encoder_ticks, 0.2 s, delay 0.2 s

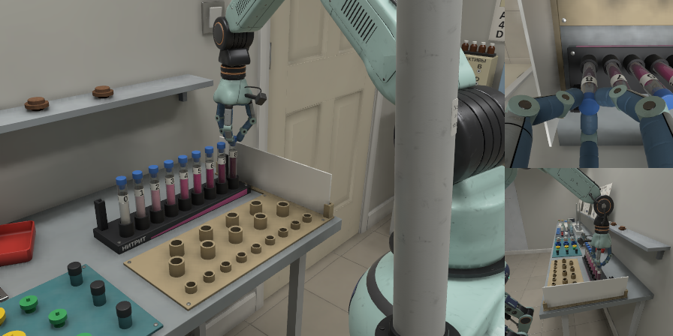R joints 16 38 81 3 54 -77, 552 -155 154, 1 0 -100, 50 87 1, 14, tips 0 -14 145, 13 7 146, -14 8 146. Torso joints 282. Base. Camera -225 615 546, 62 -67 -40, -73 -68 1
2225,2481,2967,2080,2658,1171,14,0,-14,145,13,7,146,-14,8,146,282,0,0,2048

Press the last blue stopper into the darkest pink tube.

2224,2486,2968,2080,2654,1171,1,0,-13,145,10,5,144,-11,7,144,282,0,0,2048
